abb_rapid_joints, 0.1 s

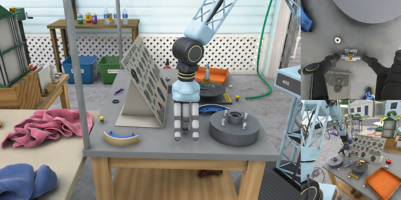R joints 16 33 13 110 -12 38 -60, 677 -55 28, 0 0 -100, 43 90 0, 67, tips 0 -46 176, 30 125 157, 0 44 178, -30 122 159. Torso joints 449. Base. Camera 1135 708 555, -35 -83 -44, -92 39 -1
MoveAbsJ [15.6,33.3,13.2,110.2,-11.6,37.6,-59.8], vmax, fine, tool0;
g_MoveTo 66.7;
Set_thumb [0.0,-46.0,175.9];
Set_index [30.3,124.7,156.9];
Set_middle [0.0,44.0,177.9];
Set_ring [-30.3,122.2,159.3];
Set_torso [449.2];
Set_base [0.0,0.0,0.0];

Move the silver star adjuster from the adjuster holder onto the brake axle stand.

MoveAbsJ [15.5,33.4,13.1,110.3,-11.7,37.3,-59.7], vmax, fine, tool0;
g_MoveTo 67.2;
Set_thumb [0.0,-45.9,176.0];
Set_index [30.3,124.3,157.9];
Set_middle [0.0,43.6,178.0];
Set_ring [-30.3,125.8,155.7];
Set_base [0.1,0.0,0.0];
